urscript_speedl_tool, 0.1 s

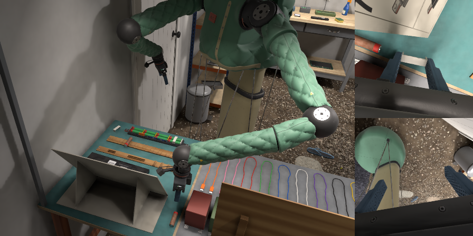R -41 917 1802, 24 96 15, -37 -6 93, 110. L 56 960 836, -6 100 0, 9 1 100, 45. Base. Camera 1004, 3 57 82, 100 -6 0

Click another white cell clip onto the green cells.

speedl(in_tool([0.000, 0.000, 0.000, 0.00, 0.00, 0.00]), a=5) # right
rq_move(0) # right
speedl(in_tool([-0.011, 0.172, -0.025, 0.00, 0.00, 0.00]), a=5) # left
rq_move(173) # left
set_base([0.000, 0.000, 0.00])
